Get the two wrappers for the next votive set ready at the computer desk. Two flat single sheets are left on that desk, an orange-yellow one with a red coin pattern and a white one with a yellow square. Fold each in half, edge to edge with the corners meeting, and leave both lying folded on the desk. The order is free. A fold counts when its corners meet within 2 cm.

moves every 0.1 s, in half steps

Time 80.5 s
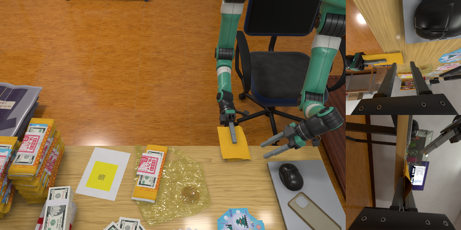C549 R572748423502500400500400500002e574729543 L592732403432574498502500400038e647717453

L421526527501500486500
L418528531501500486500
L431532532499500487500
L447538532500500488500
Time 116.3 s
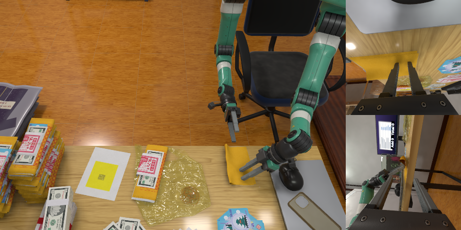C549 R574745430502500400500600500059e575729551 L573747387443582499503500400024e634705442

L500504477
L501494490
L505480501
L509462506
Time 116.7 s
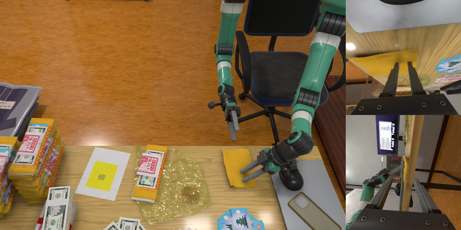C549 R574745431502500400500600500059e575729551 L574745385444583498504500400024e633702440

L516450507
L520446506499500503500
L532446511500500507500
L545450517500500512500
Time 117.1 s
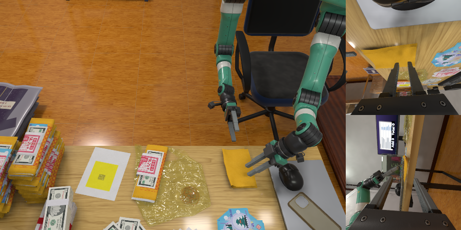C549 R574745431502500400500600500059e575729551 L578736387442581497504500400024e635704440

L558452523501500513500
L566454523500502516500
L555462521501502513500
L533476513
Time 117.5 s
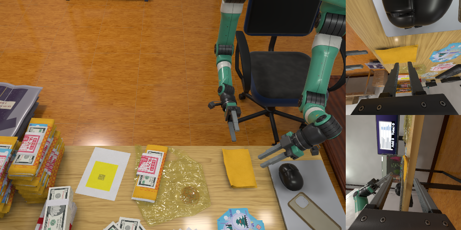C549 R574745431502500400500600500059e575729551 L588728391435576497504500400024e642708442

hold
hold
hold
hold
R487496498498502473486 L496504500500498500514
